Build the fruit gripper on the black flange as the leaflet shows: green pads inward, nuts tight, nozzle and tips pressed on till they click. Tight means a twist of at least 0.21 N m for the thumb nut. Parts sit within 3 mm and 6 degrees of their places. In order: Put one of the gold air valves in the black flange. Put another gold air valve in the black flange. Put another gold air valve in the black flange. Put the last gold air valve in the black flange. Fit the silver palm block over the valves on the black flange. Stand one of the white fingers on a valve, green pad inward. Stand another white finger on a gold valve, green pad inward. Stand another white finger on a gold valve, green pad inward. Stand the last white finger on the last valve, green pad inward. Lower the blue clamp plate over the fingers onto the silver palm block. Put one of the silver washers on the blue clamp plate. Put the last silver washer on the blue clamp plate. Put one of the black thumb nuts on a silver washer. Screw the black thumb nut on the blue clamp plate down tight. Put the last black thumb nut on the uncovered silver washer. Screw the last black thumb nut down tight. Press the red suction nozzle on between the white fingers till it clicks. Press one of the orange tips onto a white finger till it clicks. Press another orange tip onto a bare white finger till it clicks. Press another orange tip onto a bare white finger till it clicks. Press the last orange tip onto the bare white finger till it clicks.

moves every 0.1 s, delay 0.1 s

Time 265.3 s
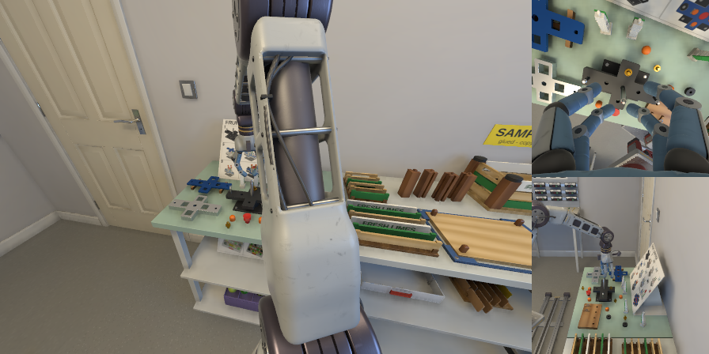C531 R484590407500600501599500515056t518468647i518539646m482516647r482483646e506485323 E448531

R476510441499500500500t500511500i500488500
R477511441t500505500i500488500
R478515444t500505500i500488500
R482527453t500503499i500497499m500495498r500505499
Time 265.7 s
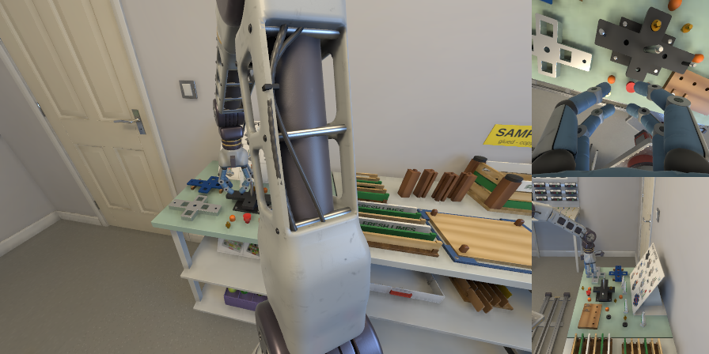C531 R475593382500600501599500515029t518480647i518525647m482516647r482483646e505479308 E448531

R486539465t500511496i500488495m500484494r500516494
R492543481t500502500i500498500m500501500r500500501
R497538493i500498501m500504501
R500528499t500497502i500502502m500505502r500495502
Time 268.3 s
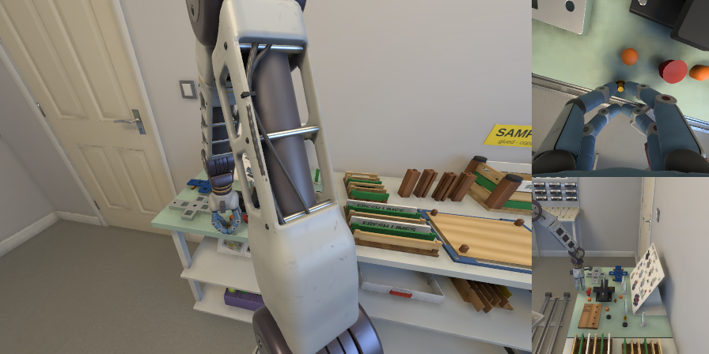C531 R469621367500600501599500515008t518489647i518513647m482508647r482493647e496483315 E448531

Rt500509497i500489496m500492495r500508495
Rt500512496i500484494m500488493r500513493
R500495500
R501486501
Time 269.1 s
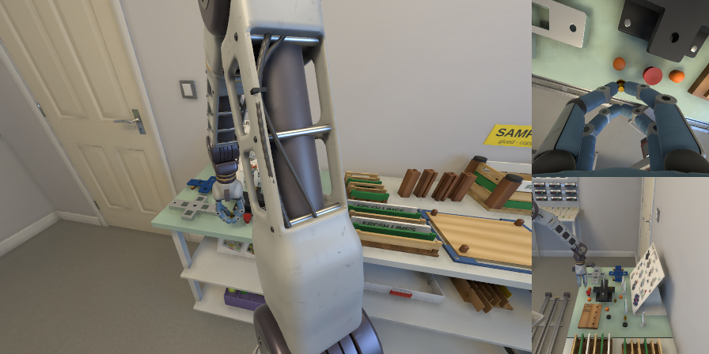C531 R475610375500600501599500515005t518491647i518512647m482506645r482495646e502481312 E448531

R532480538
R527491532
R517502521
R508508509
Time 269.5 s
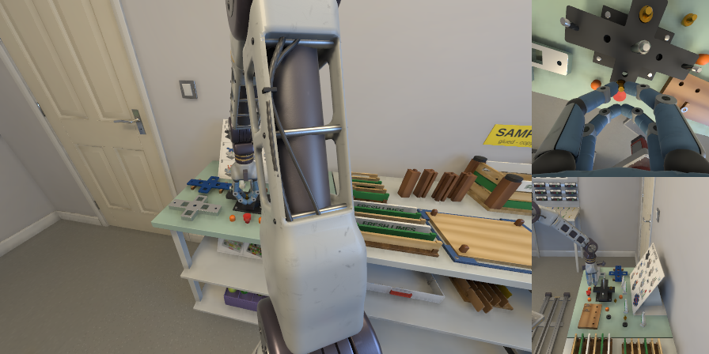C531 R486605388499600500599501515005t518491647i518512647m482506645r482495646e506482317 E448531

R502509502
R500505500
hold
hold
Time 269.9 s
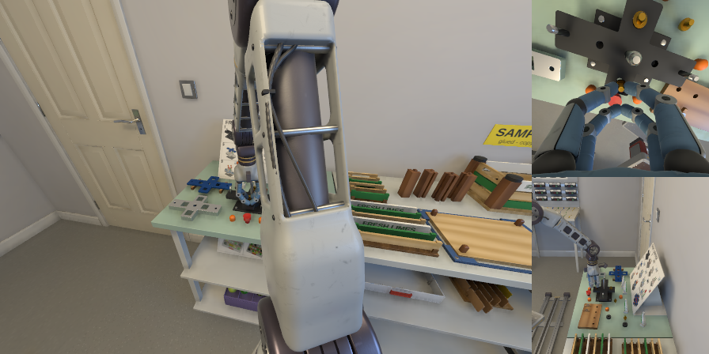C531 R486608388500600501599500515005t518491647i518512647m482506645r482495646e506483319 E448531

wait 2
R499503500501500499500
R498505500501500498500
R498506499
R499505500
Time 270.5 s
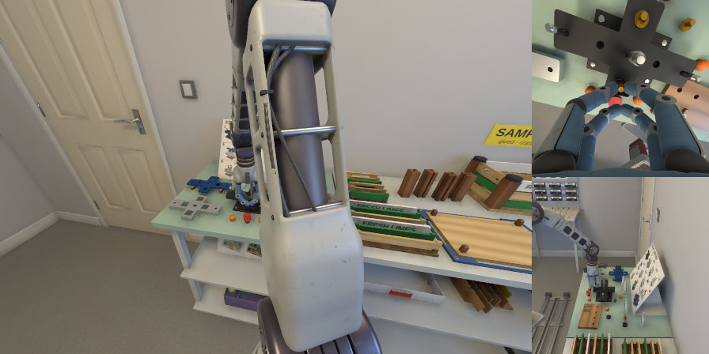C531 R486609388502600501599498515005t518491647i518512647m482506645r482495646e505483319 E448531

hold
hold
hold
hold
R500503500
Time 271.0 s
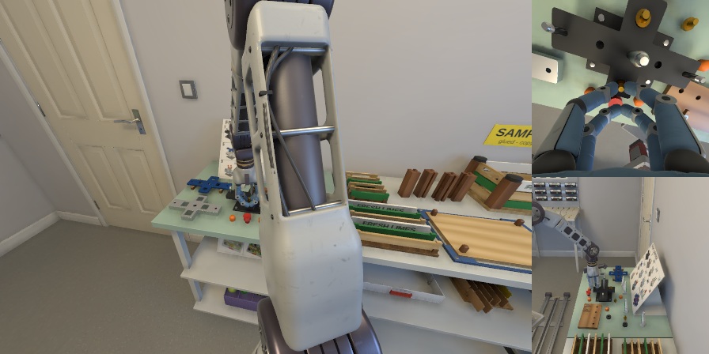C531 R486610388502600501599498515005t518491647i518512647m482506645r482495646e505484320 E448531

R500505500
R500506500
R500504499
hold
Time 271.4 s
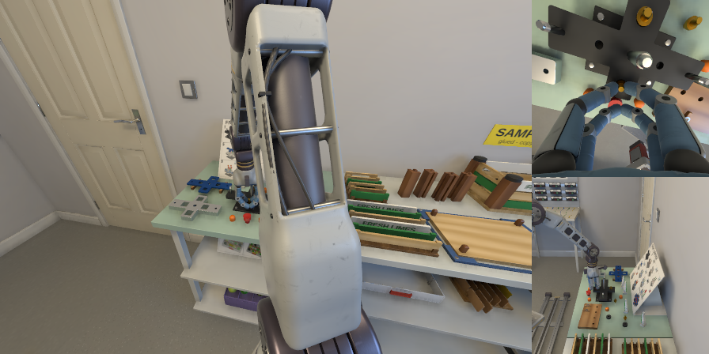C531 R486612389502600501599498515005t518491647i518512647m482506645r482495646e504484321 E448531

R500502500
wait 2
Rt500505498i500492498m500494498r500506498
Rt500501500i500499500m500499500r500501500
Rt500499500i500501500m500501500r500499500
hold
Rt500499499i500501499m500501499r500499499
Rt500499500i500501500
Rt500494500i500505500m500505500r500495500
Rt500493500i500507500m500506500r500492500
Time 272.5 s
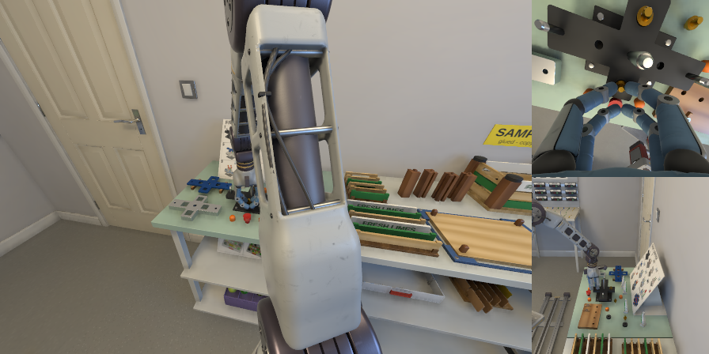C531 R486612388502600502599498515009t518489647i518514646m482508645r482493646e504484321 E448531

Rt500493500m500506501r500492501
Rt500498500i500502500m500504501
Rt500501500i500498500
Ri500496500
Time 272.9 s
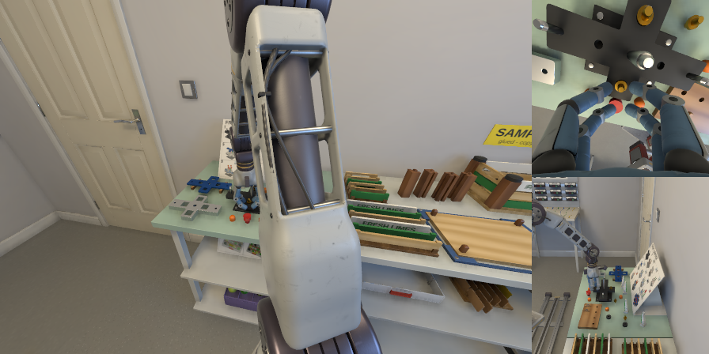C531 R486612388502600501599498515021t518483647i518519646m482515646r482485646e504485321 E448531

R500495500m500501500
R500487500
R500474500
R500461500
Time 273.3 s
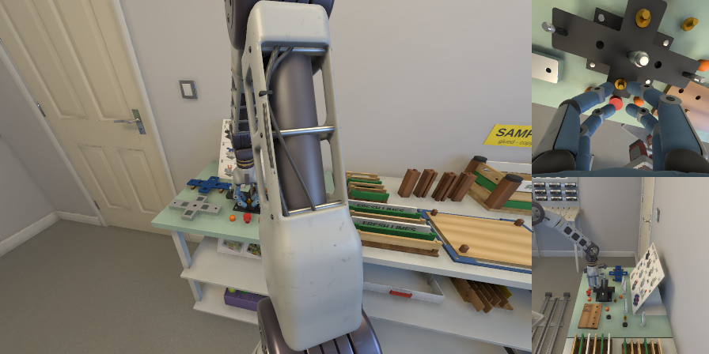C531 R486609388502600501599498515017t518484647i518516646m482515646r482485647e505484320 E448531

R506455507500502500500
R515459520500505500500
R525475533499508500500
R531497542499510501500
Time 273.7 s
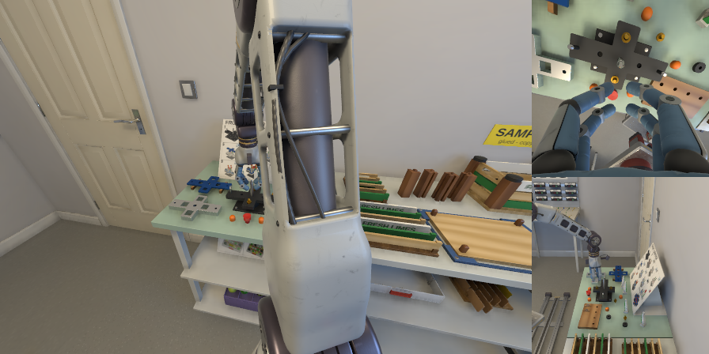C531 R489592394501600502599498511017t518484647i518516646m482516646r482485647e508480313 E448531

R534513547499512501500
R536519549500512500500
R533523545500511500500
R528531538500510500500
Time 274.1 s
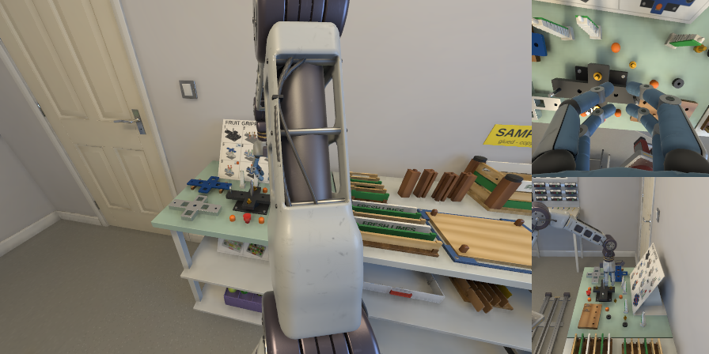C531 R505598415500600500600500493017t518484647i518516646m482516646r482485647e513490332 E448531

R520536527501507500500
R510537514501504500500
R503530505
R501522501
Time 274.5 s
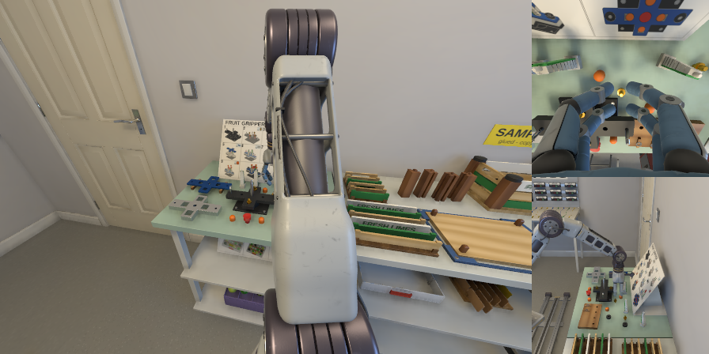C531 R510612422500600500599500485017t518484647i518516646m482516646r482485647e515498343 E448531

R501511500
R500505500
hold
hold
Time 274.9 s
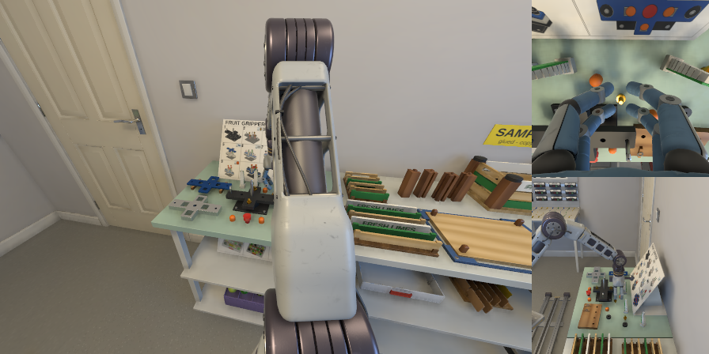C531 R510615423500600500599500485017t518484647i518516646m482516646r482485647e515499344 E448531

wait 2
R500508499
R501515498
R501517499
R500513499
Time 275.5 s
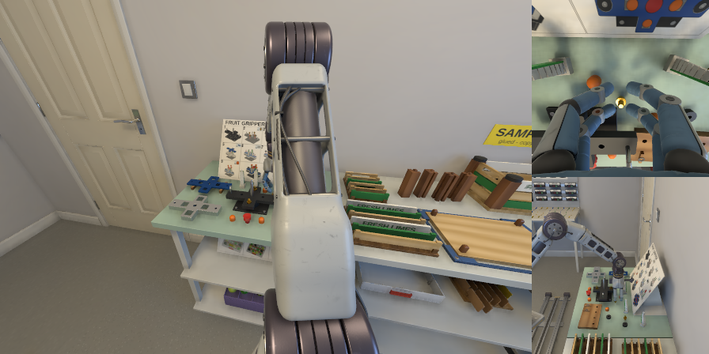C531 R510620422500600500599500485017t518484647i518516646m482516646r482485647e515500346 E448531

R500508500
hold
R500500500
hold
Rm500490499r500509499
Rm500488497r500513496
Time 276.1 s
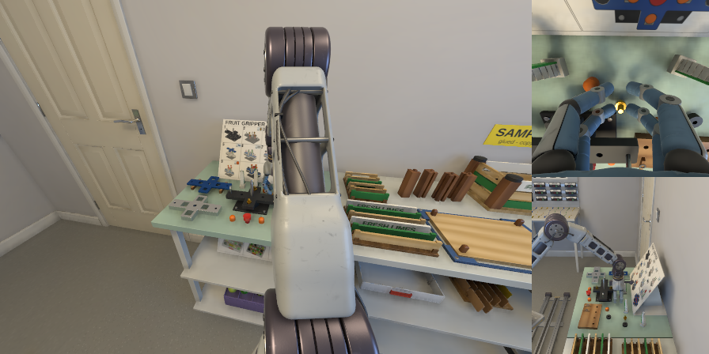C531 R510622422500600500599500485017t518484647i518516646m482516646r482485647e514501347 E448531

Rm500487496r500513496
Rm500485494r500515493
Rm500485493r500515493
hold
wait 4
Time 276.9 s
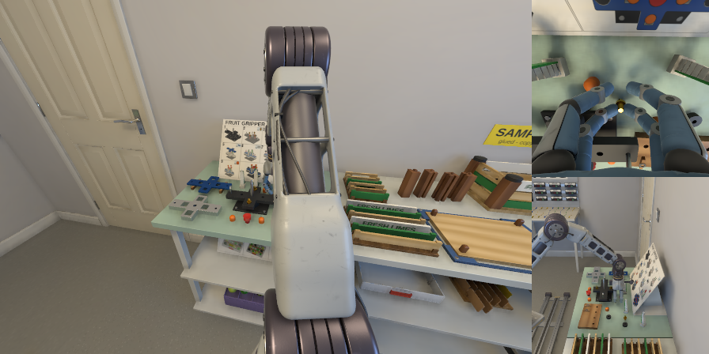C531 R510621422500600500599500485017t518484647i518516646m482511646r482490646e514501347 E448531

R500493500
R499483499
R493470498500497500500
R484463495500493500500
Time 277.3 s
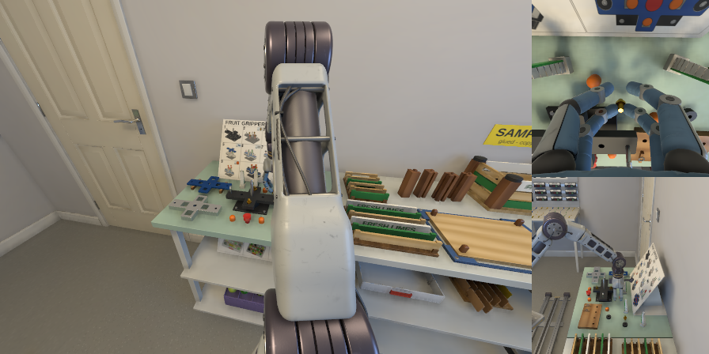C531 R509615422500600500599500487017t518484647i518516646m482511646r482490646e514498344 E448531

R471459491500488500500
R460461487500484500500
R454462485500482500500
R453463484499481500500
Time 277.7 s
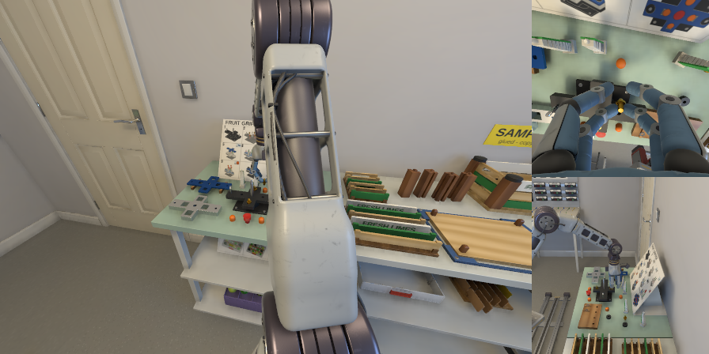C531 R497601418500600501600500504017t518484647i518516646m482511646r482490646e510493336 E448531

R452466484499480500500
R454475485500481500500
R466504489500486500500
R480533494499492501500
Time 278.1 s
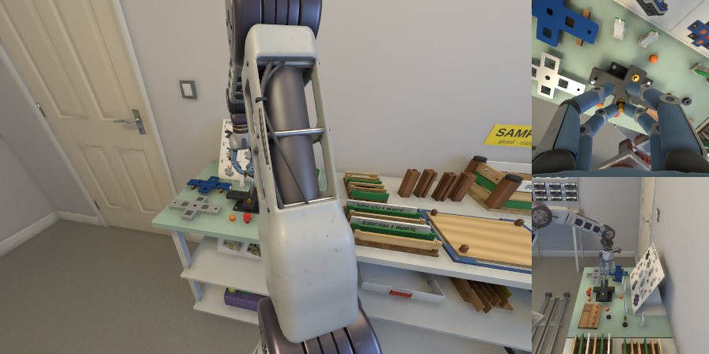C531 R477590411501600501595499532017t518484647i518516646m482511646r482490646e502488328 E448531

R492545498499497501500
R498537499
R500527500
R500516500
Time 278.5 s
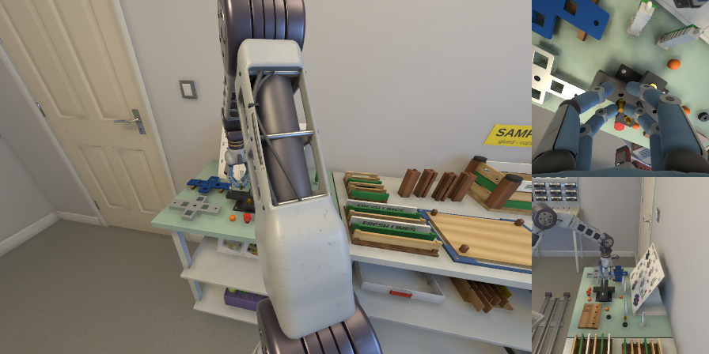C531 R475606410500600500594500535017t518484647i518516646m482511646r482490646e499492333 E448531

R500507500
R500502500
hold
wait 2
R501503500500500499500
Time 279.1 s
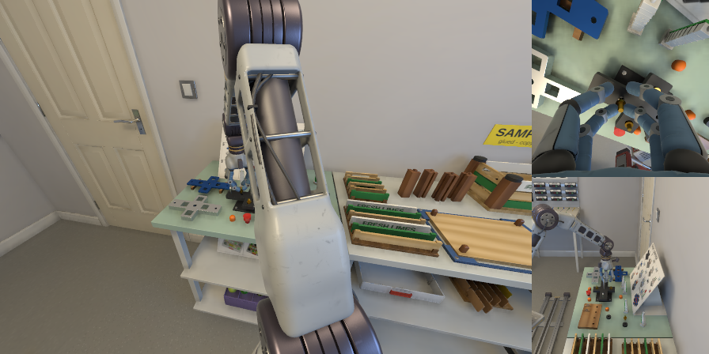C531 R475608410500600500594500535017t518484647i518516646m482511646r482490646e499493334 E448531

R501506499
R501507499499500499500
R500505500
R500503500
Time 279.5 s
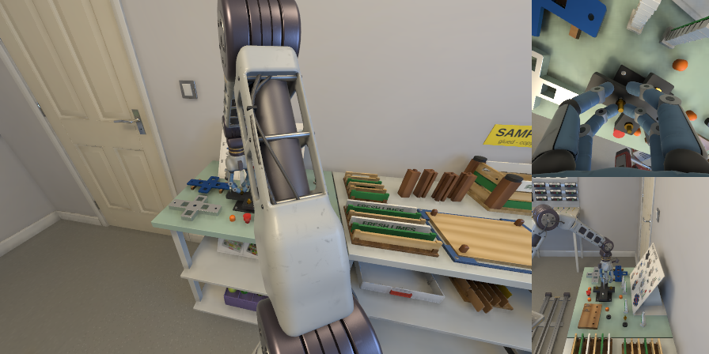C531 R475610410501600499594499535017t518484647i518516646m482511646r482490646e499494335 E448531

R500501500
hold
hold
R500503500
R500505500
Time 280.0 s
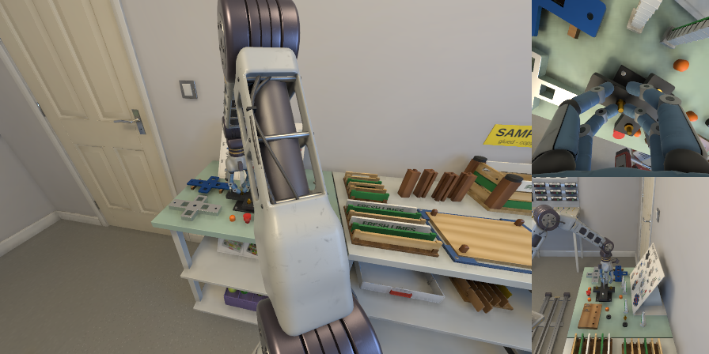C531 R475610410501600499594499535017t518484647i518516646m482511646r482490646e499494336 E448531

R500506500
R500504500
hold
hold
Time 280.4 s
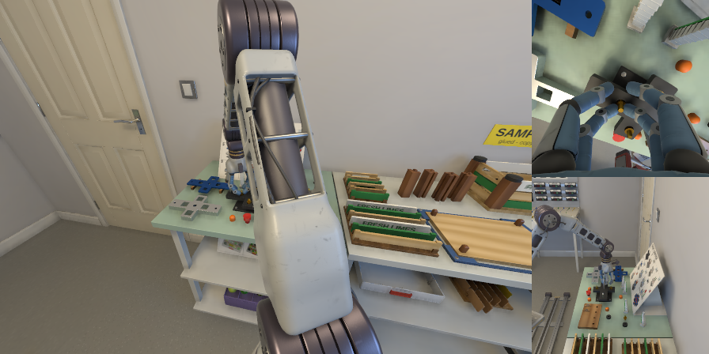C531 R475612410501600499594499535017t518484647i518516646m482511646r482490646e498495336 E448531

hold
Rm500508500r500492500
Rm500508499r500492499
Rm500507499r500493499
Rm500506500r500495500
Rm500501501r500499501
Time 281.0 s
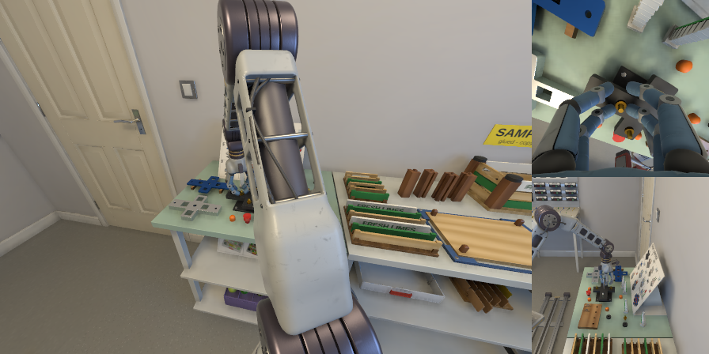C531 R475612410501600499594499535017t518484647i518516646m482517645r482483645e498495336 E448531

R500500500m500499501r500501501
Rr500502501
Rm500498501
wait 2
R500491500t500501500i500499500m500499500
R500480500i500500501
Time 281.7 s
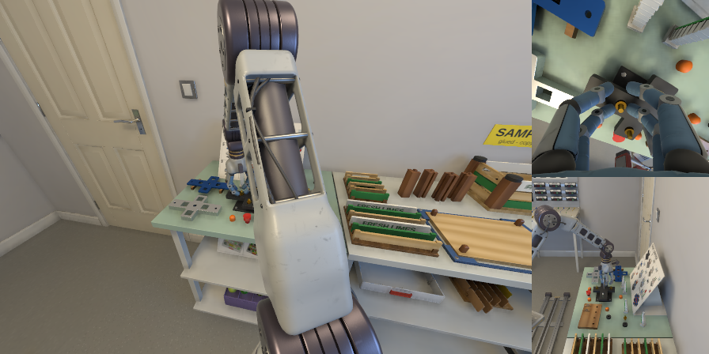C531 R475612410501600499594499535017t518484647i518516646m482517647r482484646e498495336 E448531

R500464500
R504456500
R519455502500501500500t500499500
R536465505500503500500
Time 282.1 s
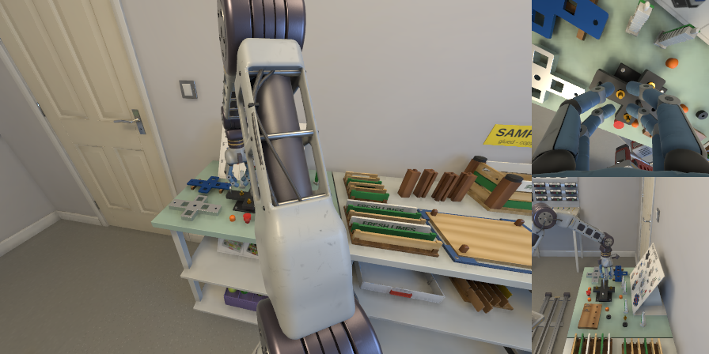C531 R476597410501600500594499535016t518485647i518516647m482516647r482484646e502489329 E448531

R550485507500504500500
R558503507500504500500
R561514508500505500500
R562514508500505500500
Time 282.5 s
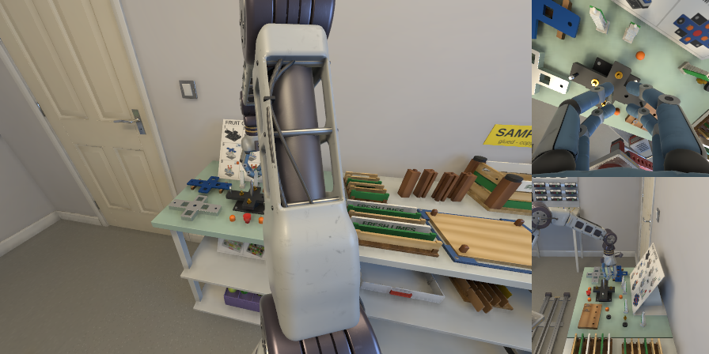C531 R494592412501600500595499530017t518484647i518516647m482516647r482484646e509488328 E448531

R562515509500505499500
R562514508500505499500
R561514509501505500500
R561515508501504500500
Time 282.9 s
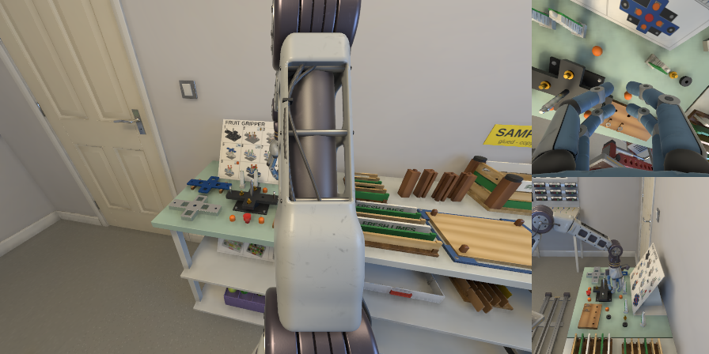C531 R523598417501600500598500522017t518484647i518516647m482516647r482484646e521491334 E448531

R560517508500504500500
R554518507500504499500
R539524506501503499500
R521528503501502499500
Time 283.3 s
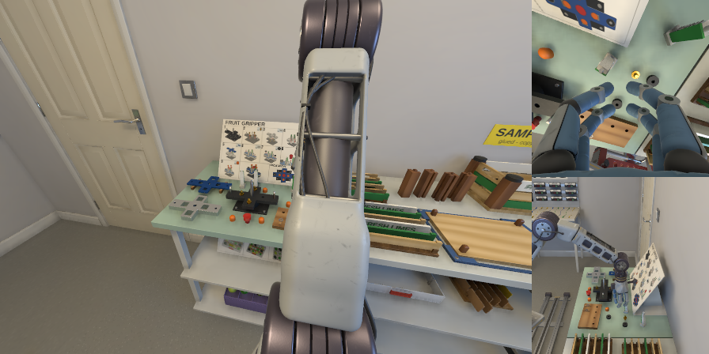C531 R546606420500600500599500517017t518484647i518516647m482516647r482484646e531496340 E448531

R508525501
R502516500
R500508500500500500500
R500503500
